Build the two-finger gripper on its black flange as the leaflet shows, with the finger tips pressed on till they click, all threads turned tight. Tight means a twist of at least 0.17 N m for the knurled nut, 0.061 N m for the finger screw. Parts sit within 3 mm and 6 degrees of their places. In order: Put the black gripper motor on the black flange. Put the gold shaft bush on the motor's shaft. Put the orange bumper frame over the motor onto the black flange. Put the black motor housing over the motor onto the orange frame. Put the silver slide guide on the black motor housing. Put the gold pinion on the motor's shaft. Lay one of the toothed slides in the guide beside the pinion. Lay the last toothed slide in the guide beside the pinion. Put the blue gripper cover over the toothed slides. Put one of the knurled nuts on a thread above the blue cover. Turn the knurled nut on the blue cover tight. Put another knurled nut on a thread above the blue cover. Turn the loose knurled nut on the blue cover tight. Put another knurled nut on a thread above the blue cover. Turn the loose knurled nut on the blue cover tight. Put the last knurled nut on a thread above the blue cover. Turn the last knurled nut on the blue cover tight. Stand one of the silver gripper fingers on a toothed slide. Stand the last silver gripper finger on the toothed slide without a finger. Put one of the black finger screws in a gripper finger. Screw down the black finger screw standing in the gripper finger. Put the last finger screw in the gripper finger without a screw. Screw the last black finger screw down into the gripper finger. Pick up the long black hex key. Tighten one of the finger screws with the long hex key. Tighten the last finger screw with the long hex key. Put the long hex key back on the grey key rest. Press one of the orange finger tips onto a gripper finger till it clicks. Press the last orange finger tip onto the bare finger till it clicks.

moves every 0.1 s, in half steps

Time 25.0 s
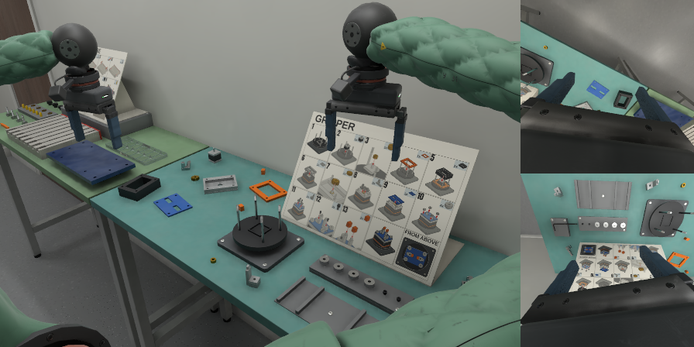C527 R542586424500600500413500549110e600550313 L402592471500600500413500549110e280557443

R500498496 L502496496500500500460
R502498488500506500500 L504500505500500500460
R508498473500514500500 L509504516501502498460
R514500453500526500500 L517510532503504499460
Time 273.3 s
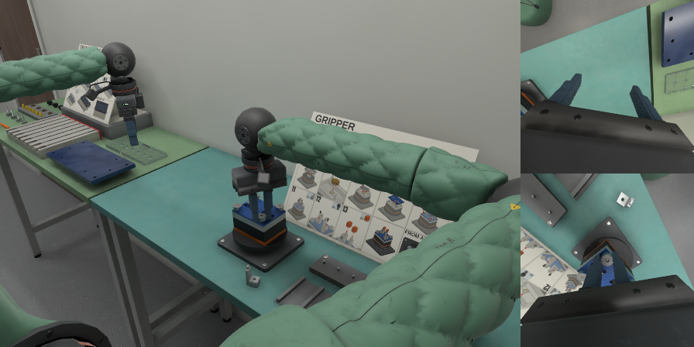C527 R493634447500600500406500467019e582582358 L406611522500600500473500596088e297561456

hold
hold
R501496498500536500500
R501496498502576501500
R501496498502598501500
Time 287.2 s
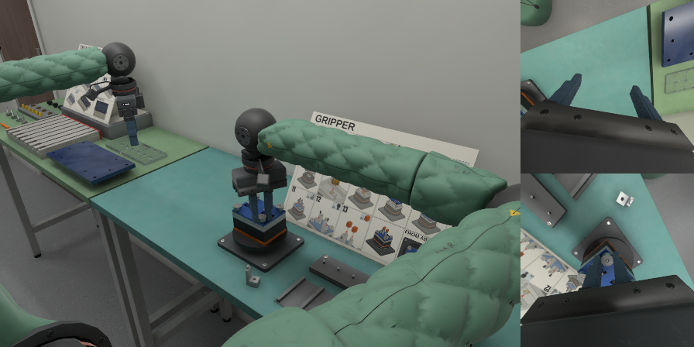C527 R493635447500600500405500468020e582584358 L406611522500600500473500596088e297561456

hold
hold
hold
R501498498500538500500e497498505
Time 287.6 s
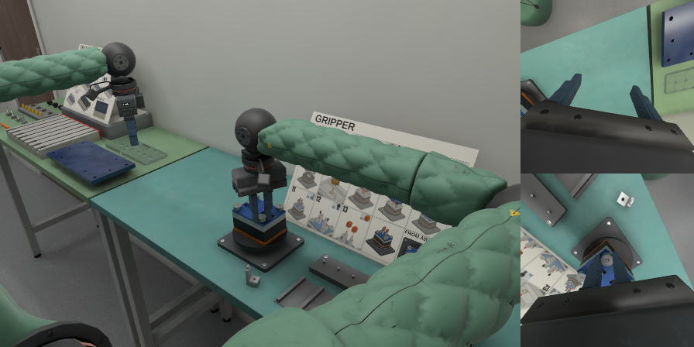C527 R493635447500600500406500467019e582584358 L406611522500600500473500596088e297561456

R501498498500576500500
R501498498500596500500
R501498498500606500500
R501498498501610498500
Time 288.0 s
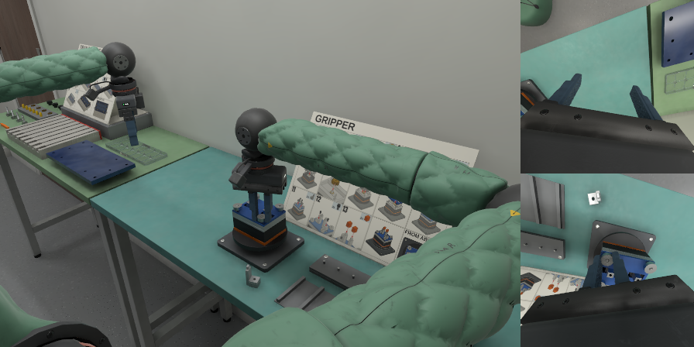C527 R493635447500600500409500541019e582584358 L406611522500600500473500596088e297562456

R501498498501614498500
R501498498500612500500
R501498498502612501500
R501498498502612501500
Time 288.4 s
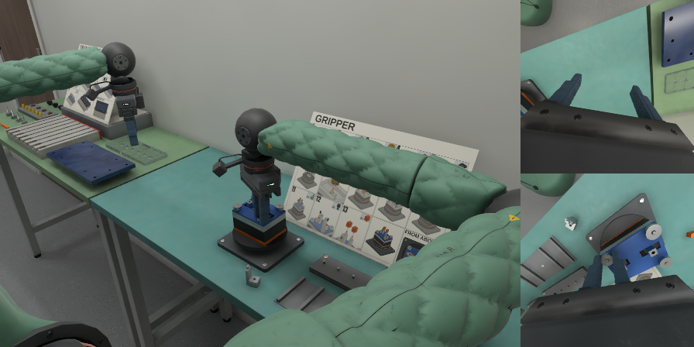C527 R493635447500600500469500595019e582586358 L406611522500600500473500596088e297562456

R501498498500612500500
R501498498500610500500e493510508
R501498498502612501500
R501498498502612501500
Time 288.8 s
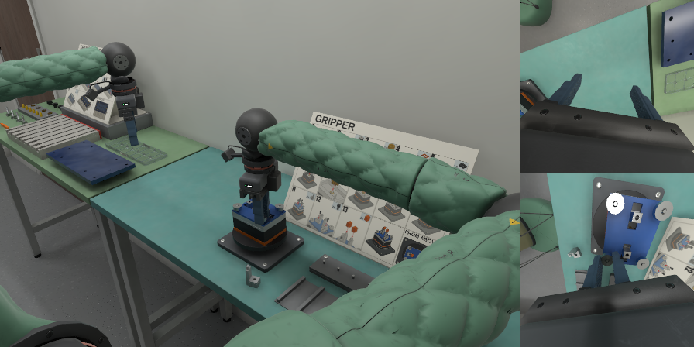C527 R493635447500600500549500587019e582588358 L406611522500600500473500596088e297561456

R501496498500610500500
R501496498500612500500
R501498498501612498500e492508510
R501498498501612498500
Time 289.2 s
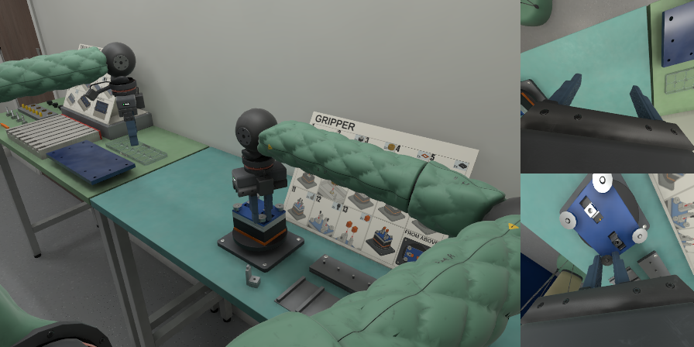C527 R493635447500600500597500522019e582589358 L406611522500600500473500596088e297562456

R501498498501610498500
R501498498501612498500
R501496498502610501500
R501498498502612501500
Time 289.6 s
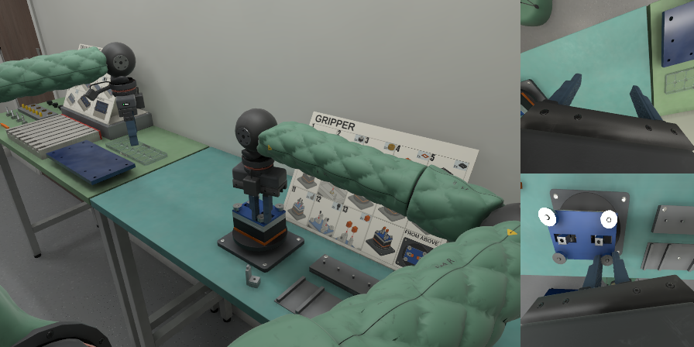C527 R493635447500600500582500443019e582592358 L406611522500600500473500596088e297562456

R501498498500610500500e493508508
R501498498500612500500
R501498498501612498500
R501498498500612500500
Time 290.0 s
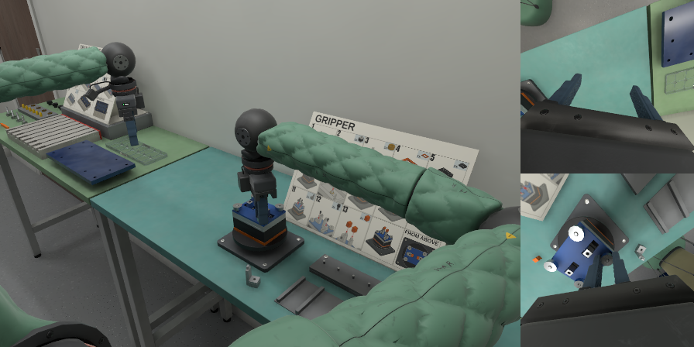C527 R493635447500600500513500401019e581593358 L406611522500600500473500596088e297562456

R501498498500606500500
R501498498500586500500
R501498498500560500500
R501498498500532500500
